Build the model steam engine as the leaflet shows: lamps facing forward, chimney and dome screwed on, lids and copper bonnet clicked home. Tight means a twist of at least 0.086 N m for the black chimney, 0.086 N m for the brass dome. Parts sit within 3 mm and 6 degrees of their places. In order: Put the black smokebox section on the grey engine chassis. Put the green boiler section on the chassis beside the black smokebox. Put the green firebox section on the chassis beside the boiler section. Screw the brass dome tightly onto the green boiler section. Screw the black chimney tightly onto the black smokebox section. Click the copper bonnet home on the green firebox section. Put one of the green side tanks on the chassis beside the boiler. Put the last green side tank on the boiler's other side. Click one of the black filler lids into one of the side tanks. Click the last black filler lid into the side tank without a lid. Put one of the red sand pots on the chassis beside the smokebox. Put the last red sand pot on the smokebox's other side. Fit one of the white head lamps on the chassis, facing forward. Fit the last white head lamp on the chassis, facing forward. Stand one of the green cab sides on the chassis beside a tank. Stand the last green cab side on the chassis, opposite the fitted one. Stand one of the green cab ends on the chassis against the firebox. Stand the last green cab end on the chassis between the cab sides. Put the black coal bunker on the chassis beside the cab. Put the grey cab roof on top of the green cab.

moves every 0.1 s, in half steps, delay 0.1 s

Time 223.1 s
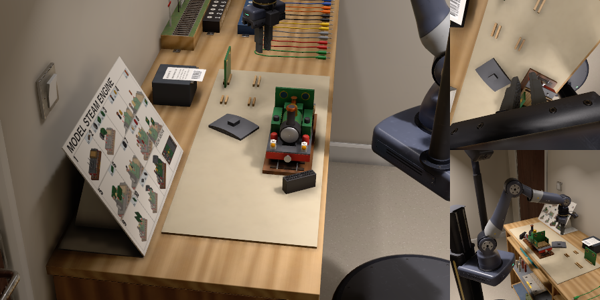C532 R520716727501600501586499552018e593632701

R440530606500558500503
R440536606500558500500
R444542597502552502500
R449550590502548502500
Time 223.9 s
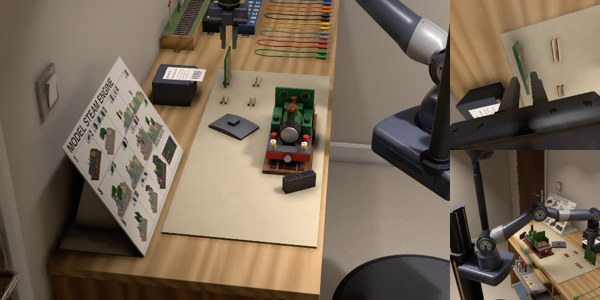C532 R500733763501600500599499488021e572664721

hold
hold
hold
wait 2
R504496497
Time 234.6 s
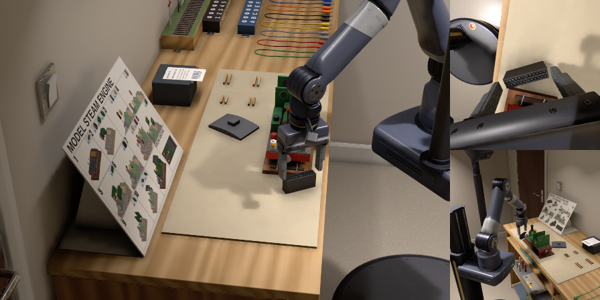C532 R542748622499600501408500460086e596632653

R501526504
R500510502
R502504502
hold
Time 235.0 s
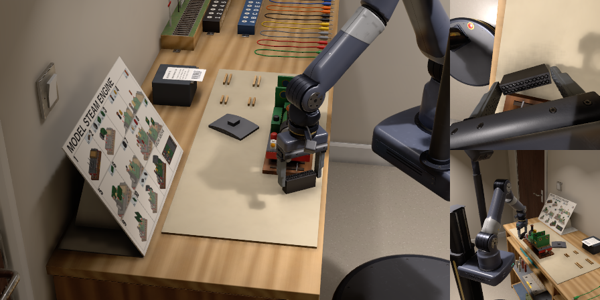C532 R542753622499600501408500460086e594634652

hold
R500498502500500500460
R500498502500500500460
R500498502500500500460
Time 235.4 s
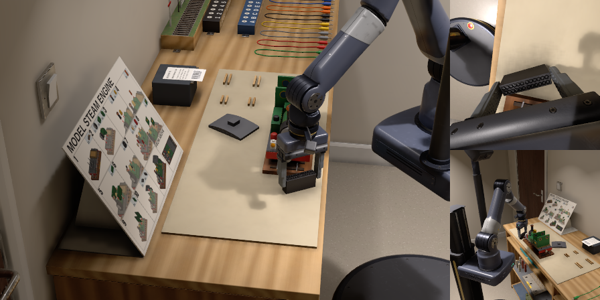C532 R542753622500600501408500460080e594635652

R502498502500500500490
R502496502500500500490
R502476502498500500490
R500452502
R501422508
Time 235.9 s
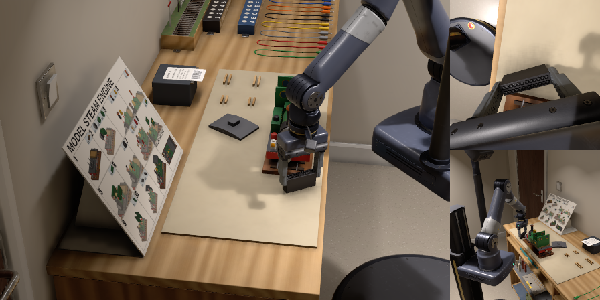C532 R542752622500600501408500460079e595634652

R501402516500502500500
R501392530500506500500
R502398544500510498500
R503404560500512498500
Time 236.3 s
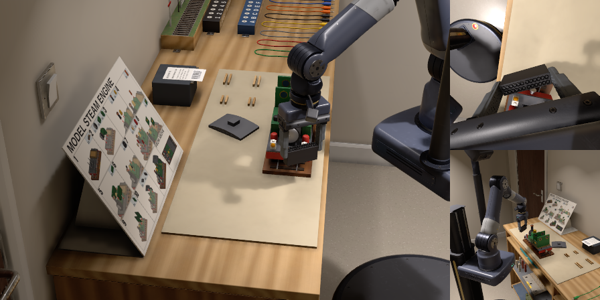C532 R542732626499600501408499462079e604626659

R505418572502514500500
R505428584502516500500
R505438593500518500500
R504448601500520500500
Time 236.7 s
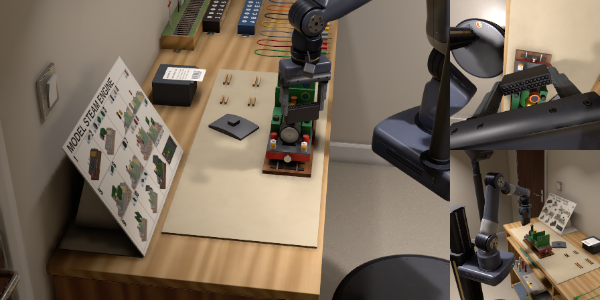C532 R543712644500600501403500474079e617618672

R505458605502520500500
R503470607502522500500
R504478611500522500500
R506490613500522500500
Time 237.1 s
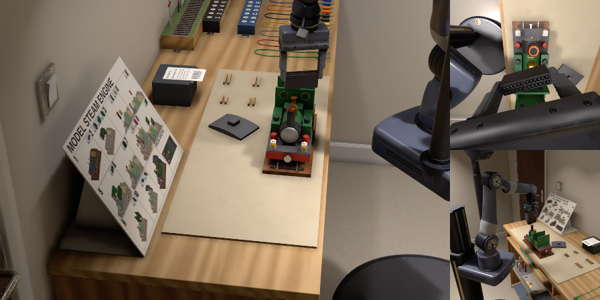C532 R544704666500600500401500490079e623616679

R506500613502522500500
R504512611502522500500
R503526609502522500500
R503544585502518500500
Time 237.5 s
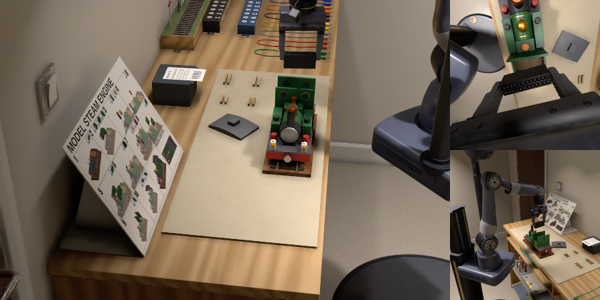C532 R545705691500600500400500507079e623616684

R502560558502512502500
R502576532
R502582510
R502580502
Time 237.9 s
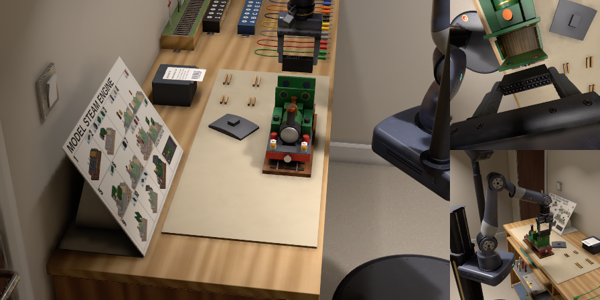C532 R545716701500600501401500514079e618618686

R502572500
R502560500
R502546500
R502524502
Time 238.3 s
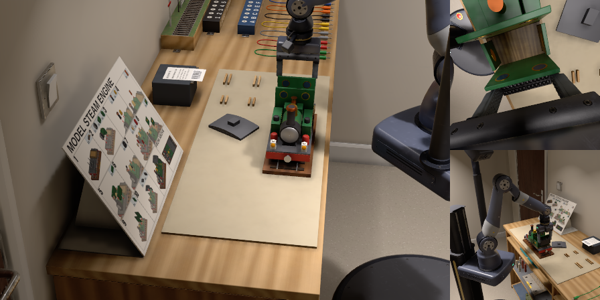C532 R545732701500600501401500513079e610621688

hold
hold
hold
R502500500500502500500
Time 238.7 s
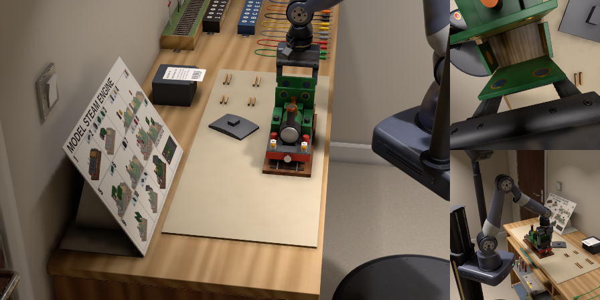C532 R545736701500600501401500513079e608621688

R502504498
R504508497
R504508499
R502506502
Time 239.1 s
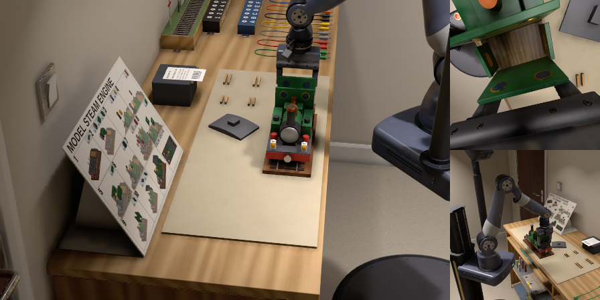C532 R546737701500600501401500514079e607622688

R500506502
R502508500
R502508500
hold
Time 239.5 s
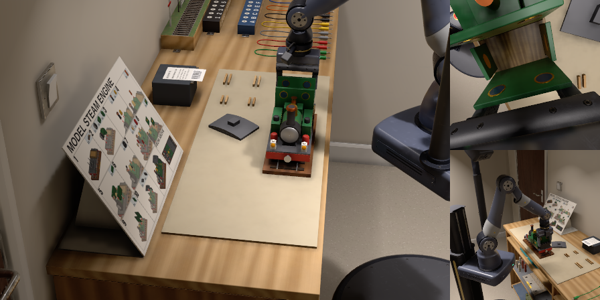C532 R546739701500600501401500514079e606622688

R502500502
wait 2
R502500500500500500510
R502500500500500500505
hold
